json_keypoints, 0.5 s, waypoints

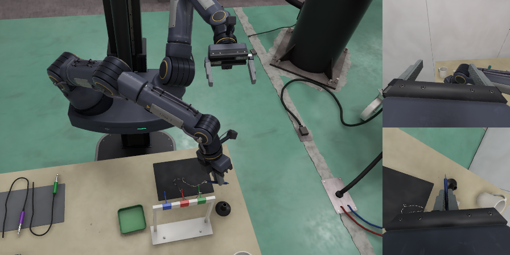R 483 321 106, 26 27 -93, 74 56 38, 8. L 328 333 412, 100 0 -9, 0 -100 -8, 110. Camera 954 116 1054, -58 11 -80, 8 99 8
{"right": {"points": [451.6, 288.0, 216.8, 472.8, 313.3, 100.6, 493.3, 328.7, 111.0]}, "left": {"points": [208.1, 332.7, 423.5, 327.2, 268.3, 407.0, 327.9, 397.8, 417.6]}}

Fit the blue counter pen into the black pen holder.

{"right": {"points": [456.7, 311.2, 229.2, 497.7, 319.3, 116.3, 508.0, 335.1, 122.9]}, "left": {"points": [208.1, 332.9, 423.3, 327.2, 268.4, 406.9, 327.9, 397.9, 417.7]}}
